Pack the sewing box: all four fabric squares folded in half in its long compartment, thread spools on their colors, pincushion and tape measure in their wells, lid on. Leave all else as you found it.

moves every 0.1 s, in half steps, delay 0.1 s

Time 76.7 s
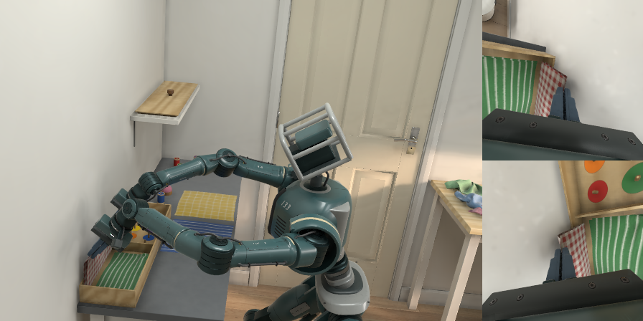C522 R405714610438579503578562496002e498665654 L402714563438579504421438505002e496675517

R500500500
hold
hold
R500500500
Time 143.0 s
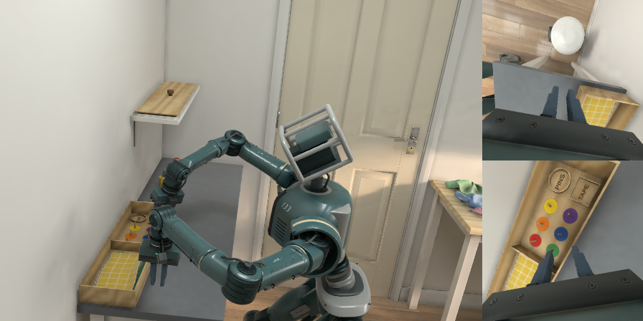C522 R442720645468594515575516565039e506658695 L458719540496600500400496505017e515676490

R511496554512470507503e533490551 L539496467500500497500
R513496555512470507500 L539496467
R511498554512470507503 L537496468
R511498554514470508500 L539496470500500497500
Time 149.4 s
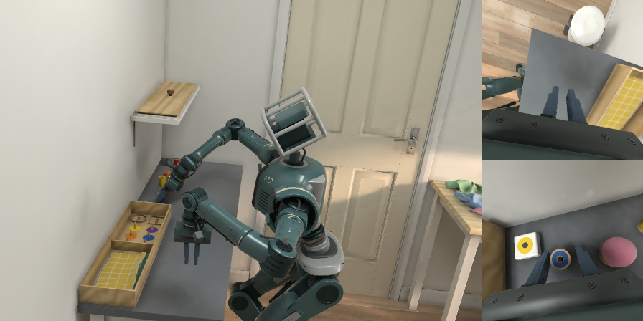C522 R429742725443582503506500600039e508671777 L478716567500600500400500498017e538680527

R500500500500500500461
hold
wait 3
R500496500
R500492500
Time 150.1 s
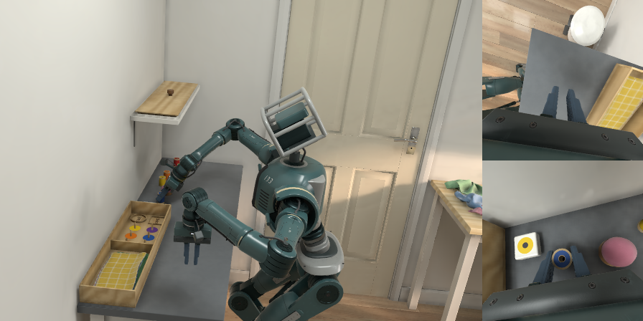C522 R429742725443582503506500600031e508671777 L478716567500600500400500498017e538680527

R500482500
R500474500
R500466500
R500462497
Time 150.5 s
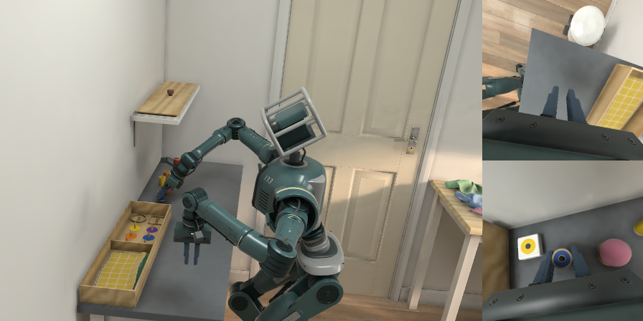C522 R429737726443582503506500600031e509669777 L478716567500600500400500498017e538680527

R500456487e501476493
R500452474
R499456459
R499466446
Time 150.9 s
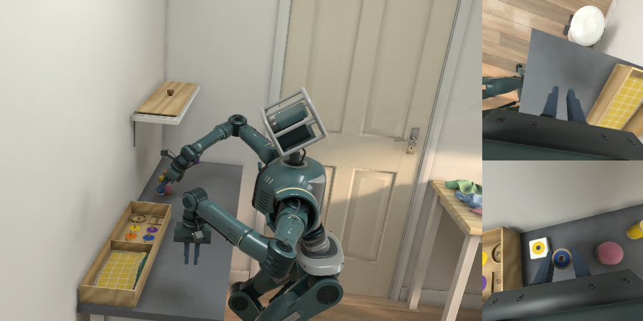C522 R429727722443582503506500600031e508664775 L478716567500600500400500498017e538681527

R499478443
R499486446
R499492443e471482465
R499492443e471482459
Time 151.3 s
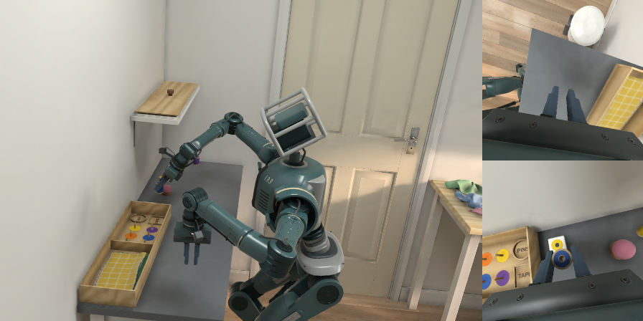C522 R429723710443582503506500600031e501661767 L478716567500600500400500498017e538680527

R498492440e469484455
R498492438
R500494439
R501496437
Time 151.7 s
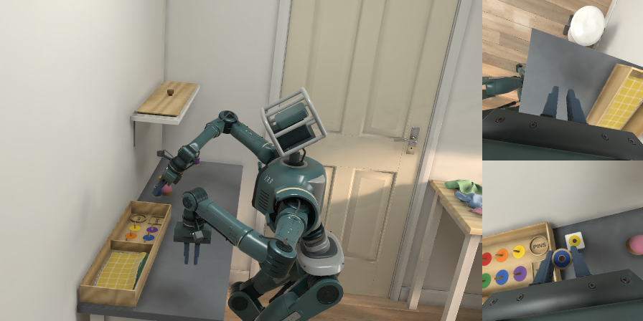C522 R429721696443582503506500600031e495658757 L478716567500600500400500498017e538680527

R499496436
R498496435
R498496435
R499498436e480488444
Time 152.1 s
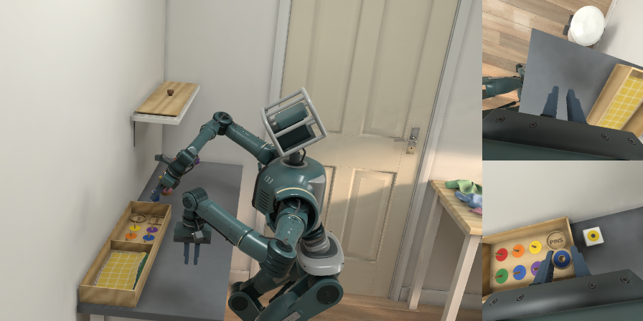C522 R429720682443582503506500600031e489657746 L478716567500600500400500498017e538680527

R499498436e482490442
R499496436
R500500439
R500500439
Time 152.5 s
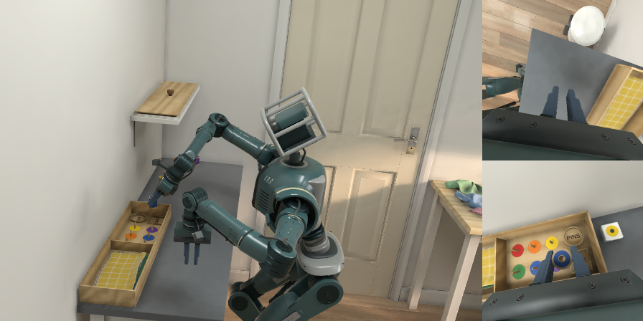C522 R429720668443582503506500600031e485656733 L478716567500600500400500498017e538680527

R499504436
R499510430
R499518433
R499524443
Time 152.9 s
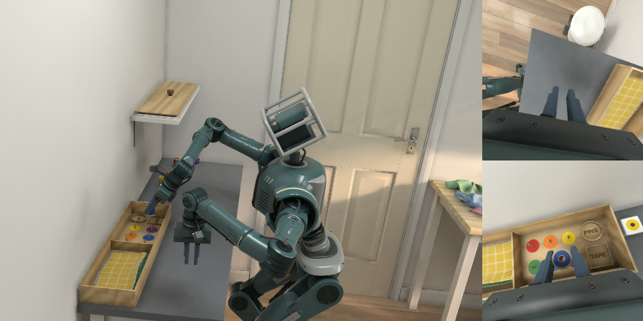C522 R429722654443582504506500600031e482659720 L478716567500600500400500498017e538680527

R500528462
R499528482
R499526494
R500524500
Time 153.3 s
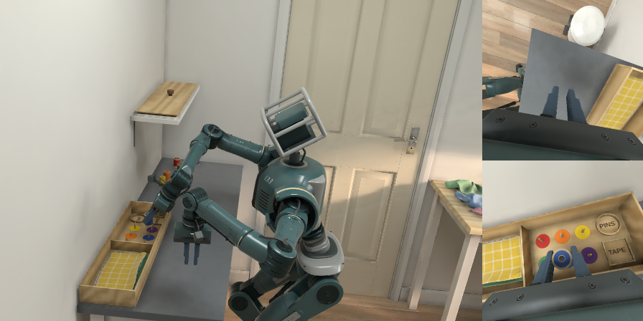C522 R429728647443582503506500600031e481662714 L478716567500600500400500498017e538680527

R500520500
R500514500
hold
hold
